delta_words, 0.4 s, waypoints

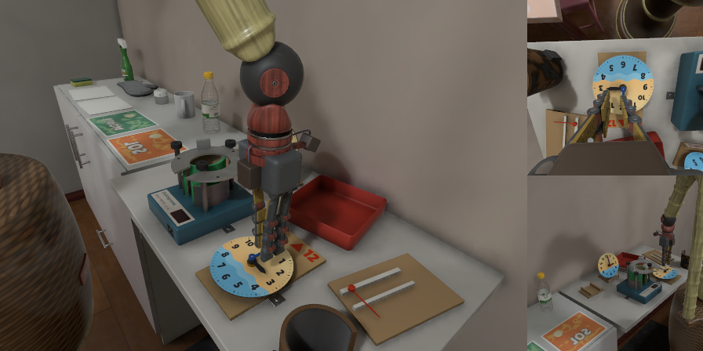R 13 367 426, 0 100 0, -62 0 79, 20. Camera 452, 1 49 87, 100 -2 0

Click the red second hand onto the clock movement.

R right 73 down 7 near 20 ccw 44 open 3
